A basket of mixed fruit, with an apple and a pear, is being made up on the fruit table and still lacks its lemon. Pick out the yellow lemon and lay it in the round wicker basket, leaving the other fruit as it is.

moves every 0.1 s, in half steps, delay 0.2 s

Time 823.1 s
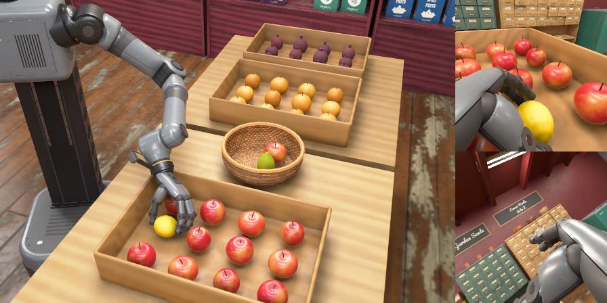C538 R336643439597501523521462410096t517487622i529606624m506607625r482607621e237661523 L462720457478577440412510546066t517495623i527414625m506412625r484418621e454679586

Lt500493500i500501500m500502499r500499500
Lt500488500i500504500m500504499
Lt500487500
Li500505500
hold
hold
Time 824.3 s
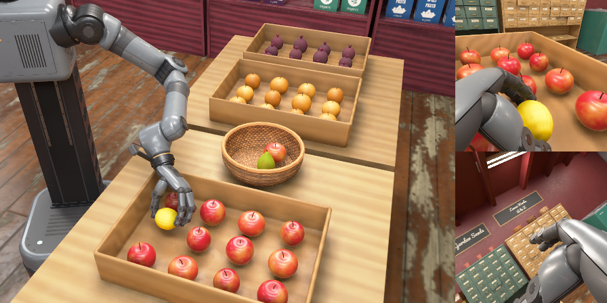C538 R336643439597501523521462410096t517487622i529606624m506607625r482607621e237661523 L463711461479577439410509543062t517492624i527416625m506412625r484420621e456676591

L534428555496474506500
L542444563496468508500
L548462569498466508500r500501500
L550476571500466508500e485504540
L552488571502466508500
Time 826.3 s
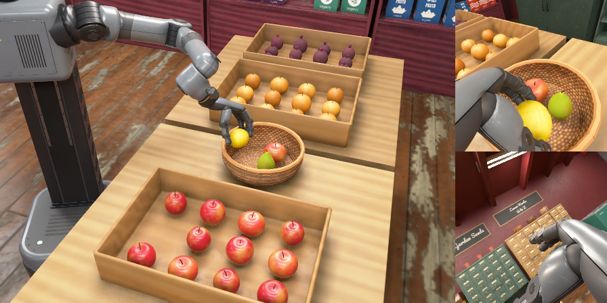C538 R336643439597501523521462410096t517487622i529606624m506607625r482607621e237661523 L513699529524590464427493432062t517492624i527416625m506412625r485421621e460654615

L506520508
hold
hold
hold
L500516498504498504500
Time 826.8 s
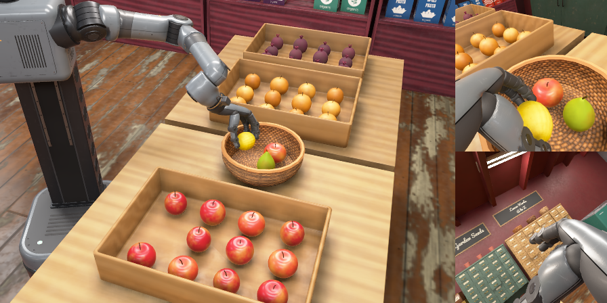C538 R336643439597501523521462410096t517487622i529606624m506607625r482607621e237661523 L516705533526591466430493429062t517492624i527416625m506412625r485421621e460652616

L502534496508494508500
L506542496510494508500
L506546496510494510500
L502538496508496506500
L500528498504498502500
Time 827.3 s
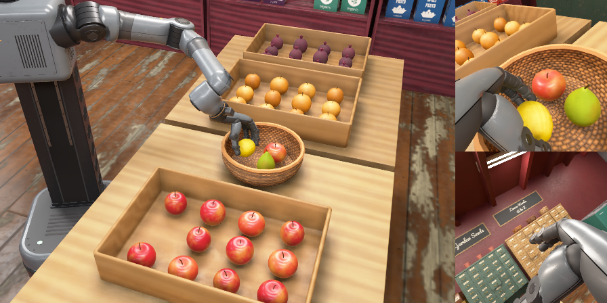C538 R336643439597501523521462410096t517487622i529606624m506607625r482607621e237661523 L517715533521594474433494426062t517492624i527416625m506412625r485421621e462654610

L500522500
L500520500
L500510500
hold
hold
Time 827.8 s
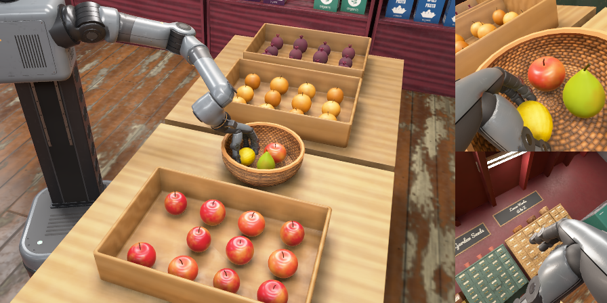C538 R336643439597501523521462410096t517487622i529606624m506607625r482607621e237661523 L517721533521595476434495425062t517492624i527416625m506412625r485421621e462656607

hold
Lt500491500i500504500m500504500r500498500
L500502500t500498500i500498500m500500499r499493500
Lt500506500i501491500m500495500r499487500
Lt500509500i501490500m500494500r499487500
Lt500509499m500495500
Lt500505500
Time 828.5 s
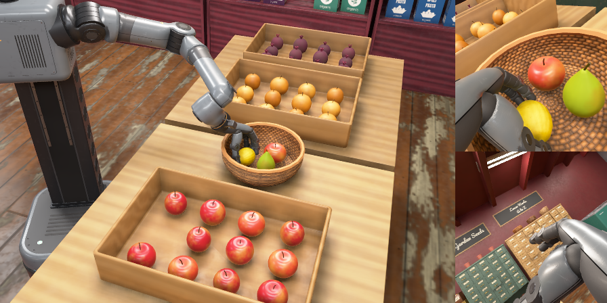C538 R336643439597501523521462410096t517487622i529606624m506607625r482607621e237661523 L517721533520595476434495425070t517495624i527410625m506408625r484411621e462656607

Lt500501500
hold
L498490502t500502500i500497500m500498500r500497500e498502502
L496474504e498496508
L492454508
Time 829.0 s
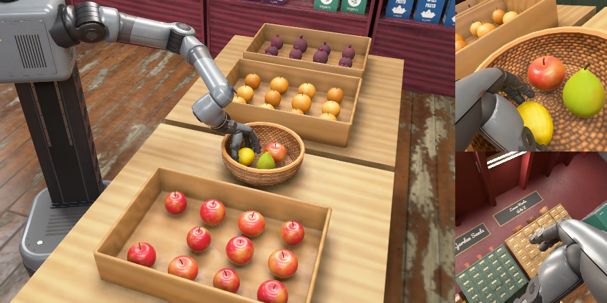C538 R336643439597501523521462410096t517487622i529606624m506607625r482607621e237661523 L517721533520595476434495425081t517502624i528405625m506405624r483405621e462656608

L486434512498500500500
L480420515494500496500
L474412517490500490500e485482546
L469414521484500486500
L463420521482500485500
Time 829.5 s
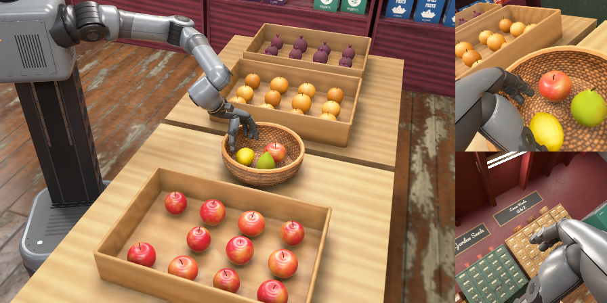C538 R336643439597501523521462410096t517487622i529606624m506607625r482607621e237661523 L513704536523593473434494425085t517504624i528403625m506403624r483402621e461650616

L465436519484500484500
L470454515488500488500
L482474509492498494500
L492490502
hold
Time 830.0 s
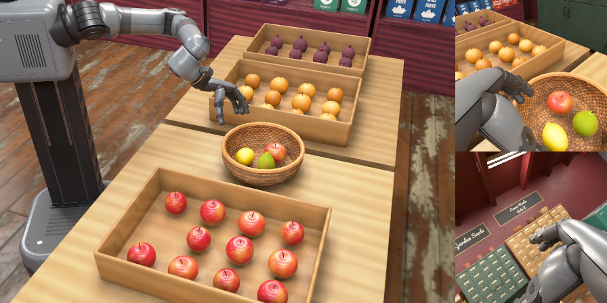C538 R336643439597501523521462410096t517487622i529606624m506607625r482607621e237661523 L505686540534585459433492426085t517504624i528403625m506403624r483402621e454650627

hold
hold
hold
hold
hold
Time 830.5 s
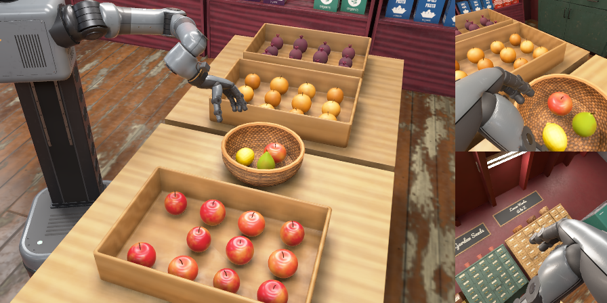C538 R336643439597501523521462410096t517487622i529606624m506607625r482607621e237661523 L505685540534585459434491426085t517504624i528403625m506403624r483402621e454650627

hold
hold
hold
hold
hold
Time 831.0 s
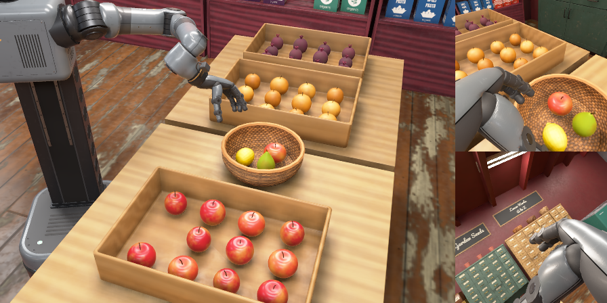C538 R336643439597501523521462410096t517487622i529606624m506607625r482607621e237661523 L505685540534585459434491426085t517504624i528403625m506403624r483402621e454650627

done
